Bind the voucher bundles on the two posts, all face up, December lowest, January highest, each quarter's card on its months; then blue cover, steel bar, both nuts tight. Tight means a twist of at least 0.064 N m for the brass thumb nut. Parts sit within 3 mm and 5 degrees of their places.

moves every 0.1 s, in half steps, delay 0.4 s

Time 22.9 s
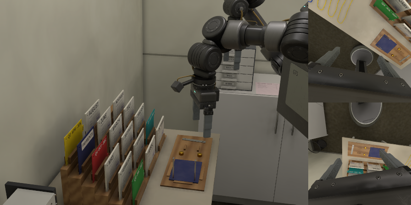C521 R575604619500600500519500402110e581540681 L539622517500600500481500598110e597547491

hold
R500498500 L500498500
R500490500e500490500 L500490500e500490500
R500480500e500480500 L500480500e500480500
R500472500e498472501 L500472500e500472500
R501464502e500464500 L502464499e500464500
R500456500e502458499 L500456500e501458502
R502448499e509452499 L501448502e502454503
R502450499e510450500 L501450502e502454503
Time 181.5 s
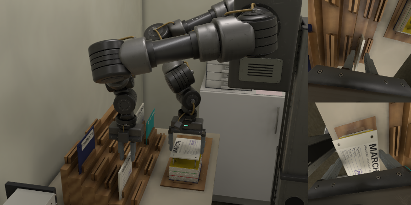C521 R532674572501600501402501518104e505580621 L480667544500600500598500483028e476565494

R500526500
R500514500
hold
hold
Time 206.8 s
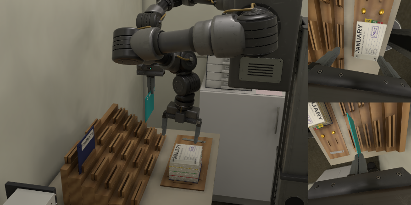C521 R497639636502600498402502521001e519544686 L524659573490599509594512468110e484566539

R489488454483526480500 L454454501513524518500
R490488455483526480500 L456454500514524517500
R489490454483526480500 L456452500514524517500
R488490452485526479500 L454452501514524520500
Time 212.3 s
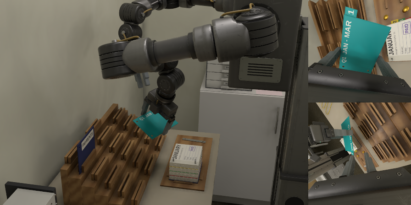C521 R492626614526589462425543550028e516546682 L502651581473591533573541445104e478570516

R523518525513474522500 L549534492488478484500
R522516524513474522500 L549534492488480484500e519520533
R521516522513476522500 L547532494488480484500e520514535
R520516525513476522500 L547532494490480485500e519512533
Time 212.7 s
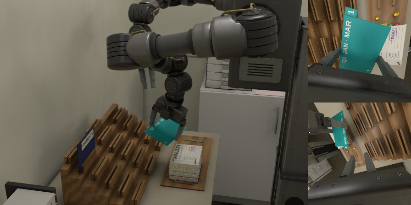C521 R496629619517595473412527540028e518543685 L511657580479595522583530453104e481568530

R521516527513474522500 L547532494490480485500e519520526
R520516525512474524500 L545530495490480485500
R519514521509478520500 L538526495491482487500
R515510514509484516500 L529520496493488490500
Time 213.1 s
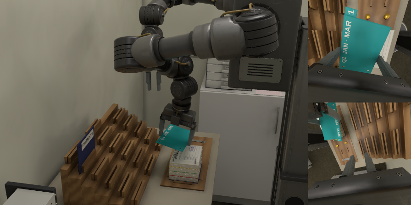C521 R501633625503599486403506522028e520543688 L522666578489599510593514467104e485572538

R509506509507490510500 L519512496495492493500
R505504504
hold
R500500500500500500500 L500500500
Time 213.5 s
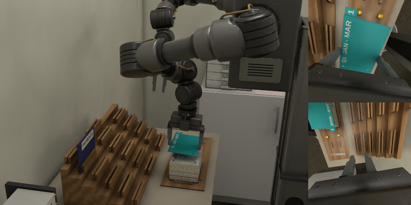C521 R505636630488599492401489504028e522544690 L531672577498600502598503480104e489577542

hold
L499502491
L495502476499500498500
L494504475500500497500
L497506485
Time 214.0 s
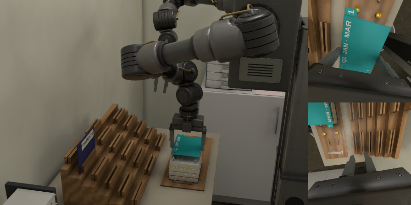C521 R506637631486599494401486501028e522545690 L533673577500600500598500482104e490579542

L499508496
L500508500
L501512502
L500520500
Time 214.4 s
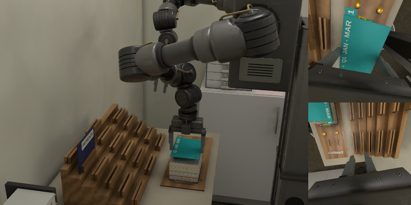C521 R506637631486599494401486501028e522545690 L532674573501600500598499482104e488580539

L500520500500500500510
hold
hold
hold
